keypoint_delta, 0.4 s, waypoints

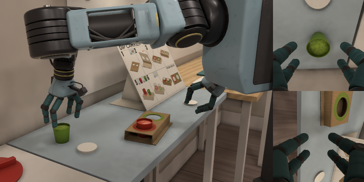R 211 364 1045, -57 79 24, -72 -62 30, 34, tips 18 -25 131, 19 25 131, -19 26 131, -19 -25 131. L -235 360 906, -12 99 9, -56 0 -83, 76, tips 19 46 131, 19 -46 131, -19 -46 131, -19 46 131. Base. Camera 1307, 0 29 96, 100 0 0

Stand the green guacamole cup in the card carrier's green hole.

R500500500502503499496497502t500500500i500499500m500500500r500500500 L497535503506500510494500492t500493500i500507500m500507500r500493500 B500500500
